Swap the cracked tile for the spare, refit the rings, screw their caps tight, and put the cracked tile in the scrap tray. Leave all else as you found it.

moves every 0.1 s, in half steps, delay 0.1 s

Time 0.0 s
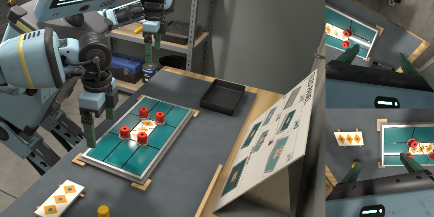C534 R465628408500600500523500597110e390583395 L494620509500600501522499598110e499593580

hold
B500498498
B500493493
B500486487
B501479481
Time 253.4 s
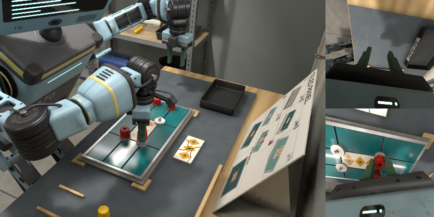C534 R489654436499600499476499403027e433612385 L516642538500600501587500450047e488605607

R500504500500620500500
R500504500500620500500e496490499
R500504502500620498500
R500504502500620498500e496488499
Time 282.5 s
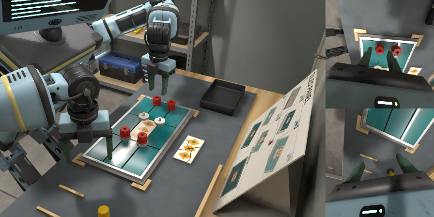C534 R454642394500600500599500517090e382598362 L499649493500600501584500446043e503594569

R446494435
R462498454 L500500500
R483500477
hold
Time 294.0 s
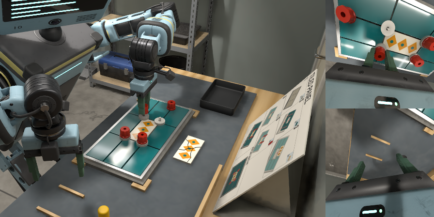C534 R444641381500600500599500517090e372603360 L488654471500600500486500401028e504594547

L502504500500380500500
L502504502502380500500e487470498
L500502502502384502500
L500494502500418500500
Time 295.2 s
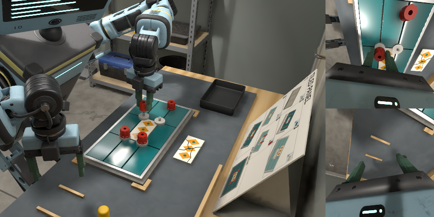C534 R444641381500600500599500517090e372603360 L489651471500600501584501445030e500586547

hold
hold
L502506502
L503514504
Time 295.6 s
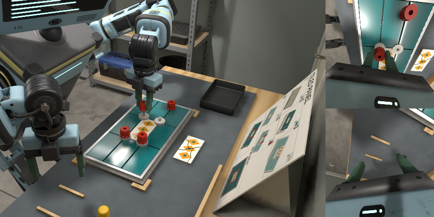C534 R444641381500600500599500517090e372603360 L488651472500600501584500445030e501587547

L503516504
L502514502
hold
L500504500
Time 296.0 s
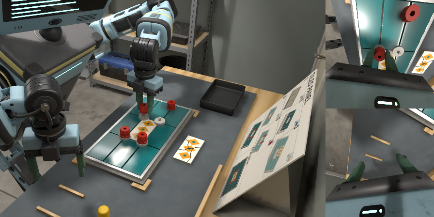C534 R444641381500600500599500517090e372603360 L489654472500600501584501445030e501588547

hold
hold
L500502500
L500506500
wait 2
L500506500500548500500
L500506500500596500500
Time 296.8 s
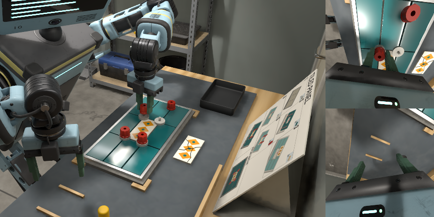C534 R444641381500600500599500517090e372603360 L489654472500600500576500435030e502589547

L500506500502616500500e510524500
L500506502502618500500
L500506502502620500500
L500508502500620500500
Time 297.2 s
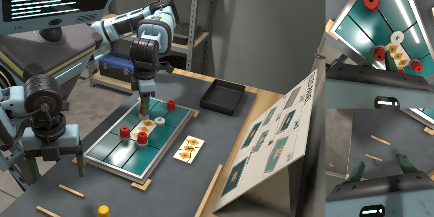C534 R444641381500600500599500517090e372603360 L489654472500600500499500400030e504594547

L500508502502620500500e508522498
L498508502502618500500e505518497
L498508502502618500500
L500508502502620500500
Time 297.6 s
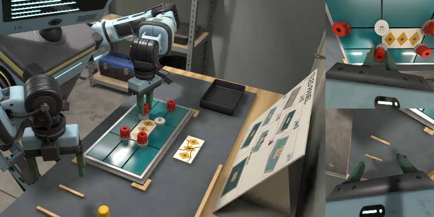C534 R444641381500600500599500517090e372603360 L489654472500600500423500437030e505599547

L500508502502620500500
L500508502502618502500e506520499
L500508502502618502500
L500510502502620500500
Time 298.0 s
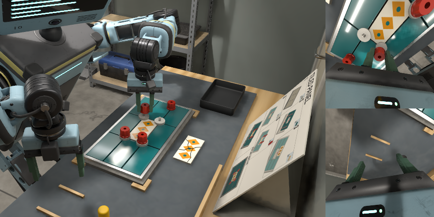C534 R444641381500600500599500517090e372603360 L489654472500600500402500519030e507603547

L500510502502620500500
L498510502502620500500e504518499
L499510504502620502500e504518499
L499510504502618502500e504520499
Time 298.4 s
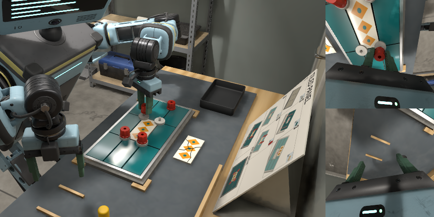C534 R444641381500600500599500517090e372603360 L489654472500600500453500588030e507607546

L500510502502618500500e504520497
L500510502502618500500e504522497
L500510502502620500500e504520497
L500512502502620500500e502516498
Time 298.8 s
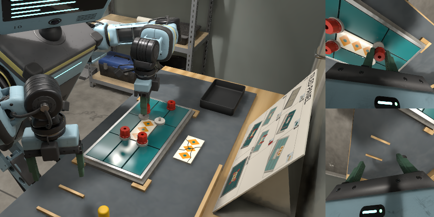C534 R444641381500600500599500517090e372603360 L489654472500600500537500593030e508610546

L501512504502620500500
L501512504504618499500
L501512504504618499500
L498512502502612500500
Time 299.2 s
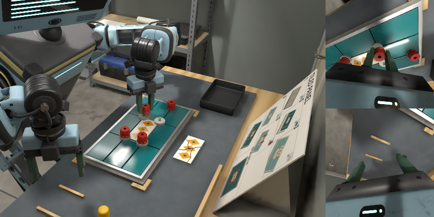C534 R444641381500600500599500517090e372603360 L489654472500600500598500521030e508613545

L498512502502570500500
L498512502502528500500
hold
hold
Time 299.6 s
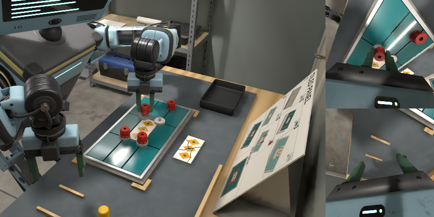C534 R444641381500600500599500517090e372603360 L489654472501600499600499499030e508615545

L498512502502452502500e500496502
L498512502502402502500e498486502
L500512502502382502500
L502512500502382502500
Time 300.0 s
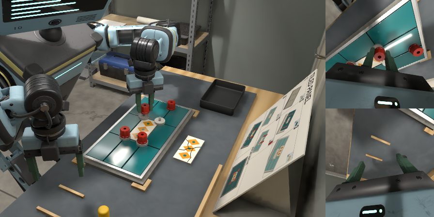C534 R444641381500600500599500517090e372603360 L488654472500600500585500553030e508612546

L502510500500382502500
L504510499500380500500
Re498500500 L504510499502380500500e498486502
L504510499502380500500e496480503
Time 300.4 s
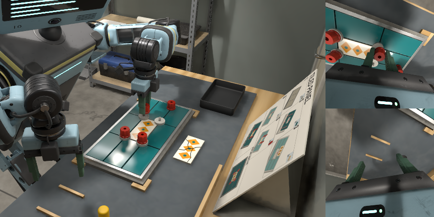C534 R444641381500600500599500517090e371603360 L488654472499600500514500599030e508610546

L502510500502380500500
L502510500500380500500
L504510501500380498500
L504510501502382500500
